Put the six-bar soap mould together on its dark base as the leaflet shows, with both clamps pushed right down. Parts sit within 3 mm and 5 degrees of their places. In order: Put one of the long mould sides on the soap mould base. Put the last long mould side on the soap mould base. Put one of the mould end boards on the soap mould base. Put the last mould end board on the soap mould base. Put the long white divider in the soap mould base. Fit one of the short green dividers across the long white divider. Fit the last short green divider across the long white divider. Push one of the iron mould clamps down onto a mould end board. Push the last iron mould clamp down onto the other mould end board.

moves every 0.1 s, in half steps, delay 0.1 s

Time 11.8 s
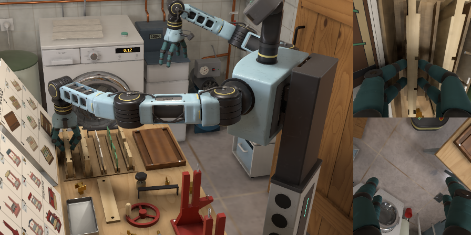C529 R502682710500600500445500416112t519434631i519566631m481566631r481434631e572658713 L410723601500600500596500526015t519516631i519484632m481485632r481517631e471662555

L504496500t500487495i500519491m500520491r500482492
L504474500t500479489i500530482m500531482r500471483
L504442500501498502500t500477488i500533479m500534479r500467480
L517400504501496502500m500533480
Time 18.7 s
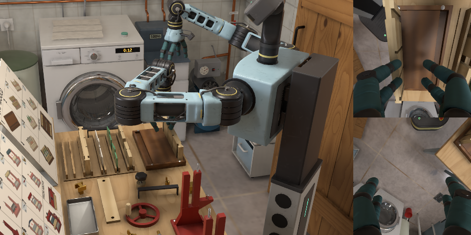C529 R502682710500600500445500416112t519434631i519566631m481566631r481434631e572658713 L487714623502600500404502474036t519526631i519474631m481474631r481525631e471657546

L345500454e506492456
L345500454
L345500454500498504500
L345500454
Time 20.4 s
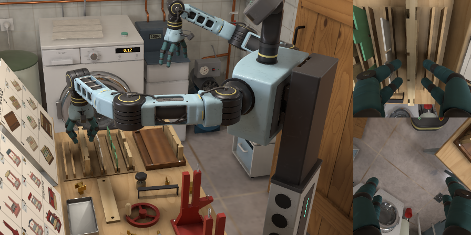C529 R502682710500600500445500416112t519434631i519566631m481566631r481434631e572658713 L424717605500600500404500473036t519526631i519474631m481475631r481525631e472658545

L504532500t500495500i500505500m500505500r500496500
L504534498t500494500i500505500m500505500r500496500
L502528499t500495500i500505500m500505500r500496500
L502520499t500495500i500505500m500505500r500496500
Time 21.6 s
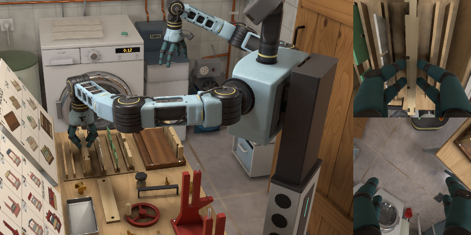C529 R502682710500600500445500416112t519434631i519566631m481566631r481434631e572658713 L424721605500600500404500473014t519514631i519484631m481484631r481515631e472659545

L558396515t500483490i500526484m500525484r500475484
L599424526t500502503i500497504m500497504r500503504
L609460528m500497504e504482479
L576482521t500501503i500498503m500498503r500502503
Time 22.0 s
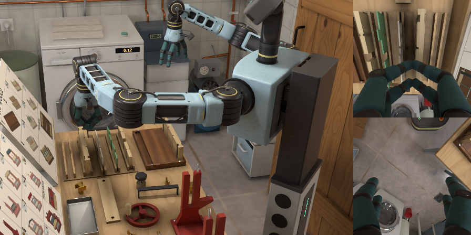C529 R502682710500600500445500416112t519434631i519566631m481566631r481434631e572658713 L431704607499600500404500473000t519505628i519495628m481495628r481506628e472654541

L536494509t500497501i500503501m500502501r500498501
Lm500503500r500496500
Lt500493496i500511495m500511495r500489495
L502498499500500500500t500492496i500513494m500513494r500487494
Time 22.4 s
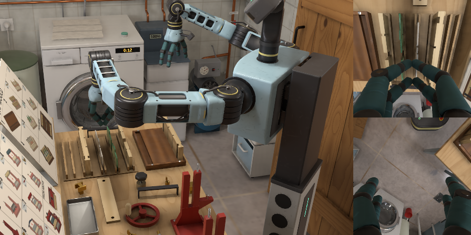C529 R502682710500600500445500416112t519434631i519566631m481566631r481434631e572657713 L441702610500600500404500473000t519506632i519493632m481493631r481508631e472652540

L491496495t500496497i500508495m500508496r500493496
L474492489t500507500i500495499m500494499r500505499
L453494485t500518500i500483500m500482500r500517500
L438500480t500520501i500480501m500480501r500519501
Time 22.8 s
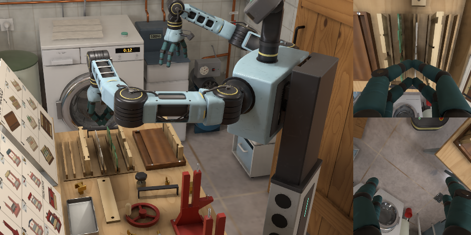C529 R502682710500600500445500416112t519434631i519566631m481566631r481434631e572657713 L438701609500600500404500473000t519508630i519492630m481493630r481508630e472652541

L437518478t500514501i500484501m500484501r500515501
L444538480t500506500i500492500
L460556486
L474566489
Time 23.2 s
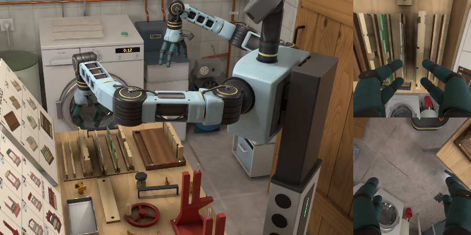C529 R502682710500600500445500416112t519434631i519566631m481566631r481434631e572657713 L428704606501600500404501473033t519525631i519475631m481476631r481524631e472653543

L489562494
L497554497
L501534497
L502516499
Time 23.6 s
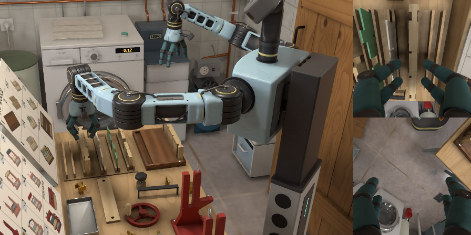C529 R502682710500600500445500416112t519434631i519566631m481566631r481434631e572657713 L425714605500600500404500473034t519525631i519475631m481474631r481525631e472657544

hold
hold
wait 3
L504498500
hold
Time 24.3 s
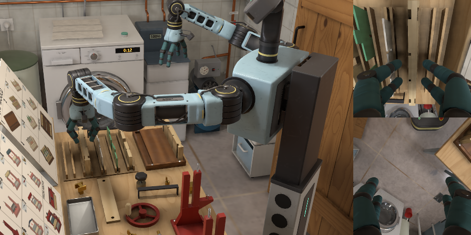C529 R502682710500600500445500416112t519434631i519566631m481566631r481434631e572657713 L425717605500600500404500473034t519525631i519475631m481474631r481525631e472658544

hold
hold
L500512500t500495500i500505500m500505500r500495500
L498524501
L498534501t500495500i500505500m500505500r500495500
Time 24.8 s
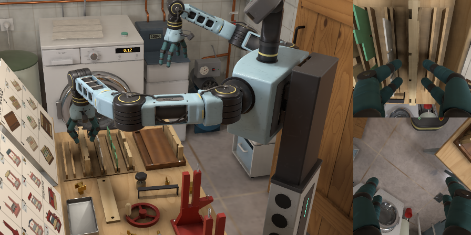C529 R502682710500600500445500416112t519434631i519566631m481566631r481434631e572657713 L425717605500600500404500473033t519525631i519475631m481475631r481525631e472658544

L500534500t500495500i500505500m500505500r500495500
L502526499t500495500i500505500m500505500r500495500
L503518497t500495500i500505500m500505500r500495500
L503510497t500495500i500505500m500505500r500495500
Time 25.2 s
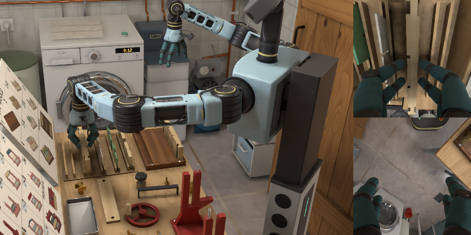C529 R502682710500600500445500416112t519434631i519566631m481566631r481434631e572657713 L424723605500600500404500473020t519518631i519481631m481481631r481518631e472660545

Lt500495500i500505500m500505500r500495500
Lt500499500i500501500m500502500r500499500
Lt500491496i500514494m500514494r500486494
Lt500483491i500526486m500526486r500474486
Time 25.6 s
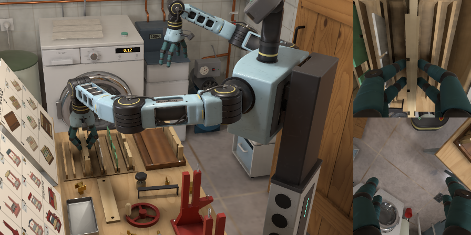C529 R502682710500600500445500416112t519434631i519566631m481566631r481434631e572657713 L424724605500600500404500473015t519515632i519484632m481484632r481516632e472660545

L502496499t500477488i500534480m500534480r500467480
L502474499t500479489i500532481
L504444500
L507406501
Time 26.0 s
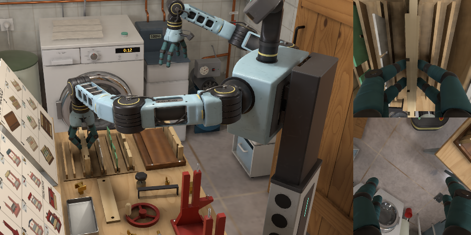C529 R502682710500600500445500416112t519434631i519566631m481566631r481434631e572657713 L424722605500600500404500473011t519513630i519486631m481486631r481513630e472660545

L519382503
L556392516
L598422529
L632456536499500498500e504484479
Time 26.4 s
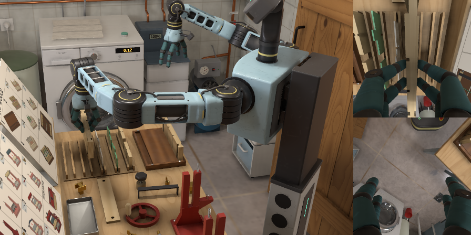C529 R502682710500600500445500416112t519434631i519566631m481566631r481434631e572657713 L432704607499600500404499473011t519513630i519486631m481486631r481513630e472653541

L646478539e504488483
L651494541500500496500
L651508541
L644528540
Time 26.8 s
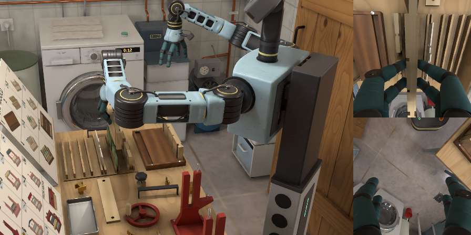C529 R502682710500600500445500416112t519434631i519566631m481566631r481434631e572657713 L453702613499600500404499473011t519513630i519486631m481486631r481513630e473652539

L632550536500500496500
L602566527
L568572517
L538564508
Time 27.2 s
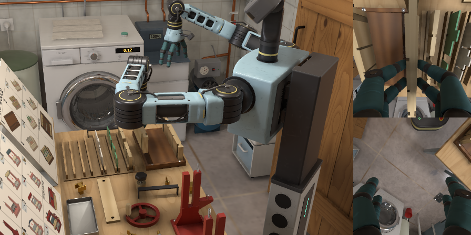C529 R502682710500600500445500416112t519434631i519566631m481566631r481434631e572657713 L474712619500600500404500473011t519513630i519486631m481486631r481513630e472656543

L518546501
L508526499
hold
hold
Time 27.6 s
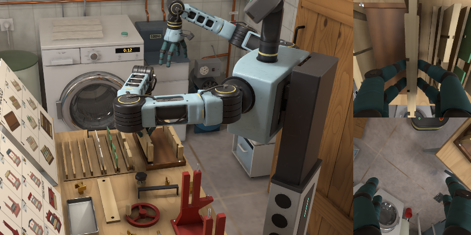C529 R502682710500600500445500416112t519434631i519566631m481566631r481434631e572657713 L476718620501600500404501473011t519513630i519486631m481486631r481513630e472658543

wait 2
L502500499
L502504499497502499500
L502506499
L502508499
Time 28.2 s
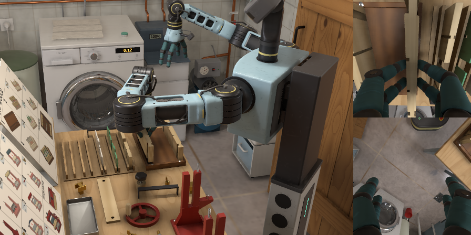C529 R502682710500600500445500416112t519434631i519566631m481566631r481434631e572657713 L476719620502600500404501473011t519513630i519486631m481486631r481513630e472659544

L501508502497500499500
L502506504
L501506502501500502500
L502506499
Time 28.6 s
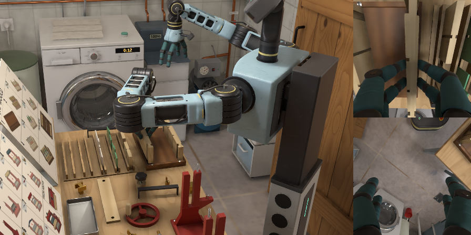C529 R502682710500600500445500416112t519434631i519566631m481566631r481434631e572657713 L476721620502600498404502473011t519513630i519486631m481486631r481513630e472659545

L503508497505500502500
L503510497
L503510497
hold
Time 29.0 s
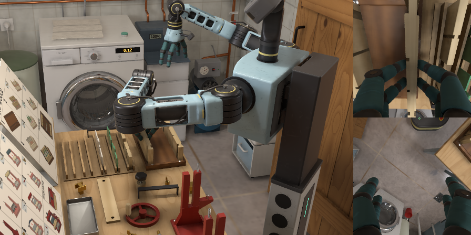C529 R502682710500600500445500416112t519434631i519566631m481566631r481434631e572657713 L476722620501600500404501473011t519513630i519486631m481486631r481513630e472660544

L501502497
L502502499
hold
hold
Lt500490496i500518492m500518492r500483492
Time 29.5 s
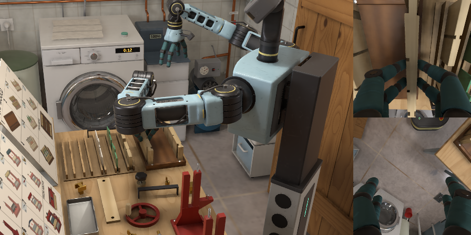C529 R502682710500600500445500416112t519434631i519566631m481566631r481434631e572657713 L476723620501600501404501474011t519513630i519486631m481486631r481513630e472660543

L502498499t500500501i500501500m500501500r500501500
Lt500502500i500498500m500498500r500502500
L502492499t500504500i500496500m500496500r500504500
L502468499t500506500i500493500m500493500r500506500
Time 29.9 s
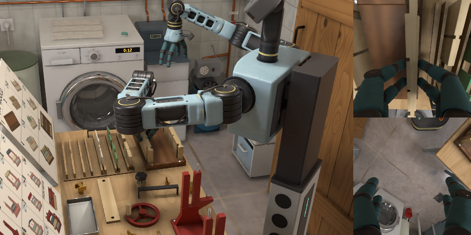C529 R502682710500600500445500416112t519434631i519566631m481566631r481434631e572657713 L476723620501600500404501474016t519516631i519484631m481484631r481516631e472660543

L494444502t500507500i500493500m500493500r500507500
L460440519t500505500i500496500m500495500r500505500e496474521
L420454537m500498500e494478544
L396484552e494488563
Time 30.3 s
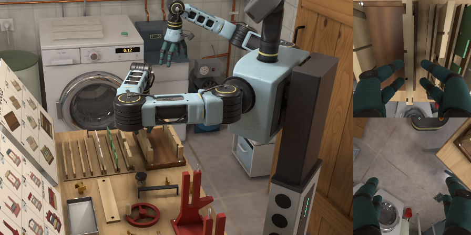C529 R502682710500600500445500416112t519434631i519566631m481566631r481434631e572657713 L473715621501600501404501473029t519522631i519478631m481477631r481522631e472658544

L393510551499498503500
L424532536
L458538519
L485528506502500504500
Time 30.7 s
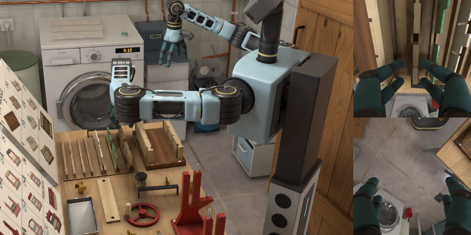C529 R502682710500600500445500416112t519434631i519566631m481566631r481434631e572657713 L457716629502600499404501473029t519523631i519478631m481477631r481523631e471657554

hold
hold
hold
hold
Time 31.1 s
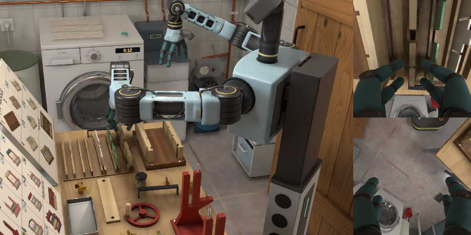C529 R502682710500600500445500416112t519434631i519566631m481566631r481434631e572657713 L455719630500600500404500473029t519523631i519478631m481477631r481523631e471658555

hold
L501512497t500496500i500505500m500505500r500496500
L501524497
L501534497m500505500r500496500
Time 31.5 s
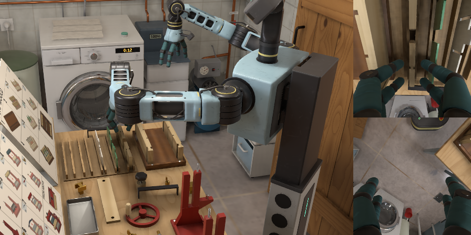C529 R502682710500600500445500416112t519434631i519566631m481566631r481434631e572657713 L455720630500600500404500473026t519521631i519479631m481479631r481521631e471658555

L502534499t500496500i500505500m500505500r500496500
L502526499t500496500i500505500m500505500r500496500
L502518499m500505500r500496500
L502510499t500496500i500505500m500505500r500496500
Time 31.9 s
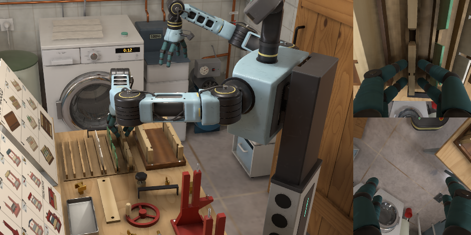C529 R502682710500600500445500416112t519434631i519566631m481566631r481434631e572657713 L455726630500600500404500473014t519516631i519486631m481485631r481516631e471661555

Lt500496500i500505500m500505500r500496500
Lm500505500r500496500
Lt500501500i500499500m500501500r500496500
Lt500496499i500507497m500508497r500493498
L501496497t500487494i500520490m500521489r500481491
